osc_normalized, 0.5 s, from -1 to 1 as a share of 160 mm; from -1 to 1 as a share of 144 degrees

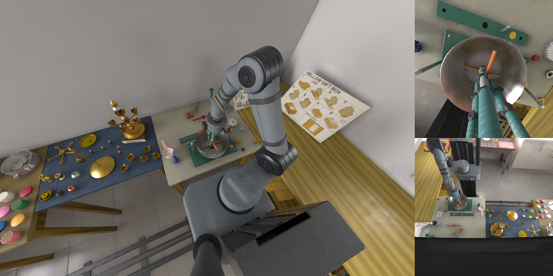R 395 -45 120, 5 7 -100, 87 -49 1, 27. Base. Head -22 58. Camera 4 143 822, 49 -20 -85, -37 -93 0

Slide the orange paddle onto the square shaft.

[0.001, -0.002, -0.196, 0.000, 0.000, 0.000, 0.72, 0.000, 0.000, 0.000, 0.000, 0.000]
